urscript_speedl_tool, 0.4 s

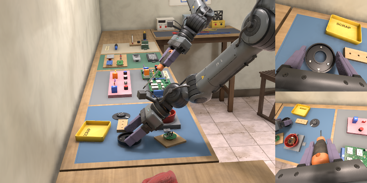R 101 357 1367, -65 71 -27, -38 0 92, 33. L -47 517 1024, -77 64 -3, -5 0 100, 82. Base. Camera 544, -1 33 94, 100 4 0

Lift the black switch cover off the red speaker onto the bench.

speedl(in_tool([0.000, 0.000, 0.000, 0.00, 0.00, 0.00]), a=5) # right
rq_move(202) # right
speedl(in_tool([-0.008, 0.001, 0.004, 0.00, 0.00, 0.00]), a=5) # left
rq_move(39) # left
set_base([0.000, 0.000, 0.000])
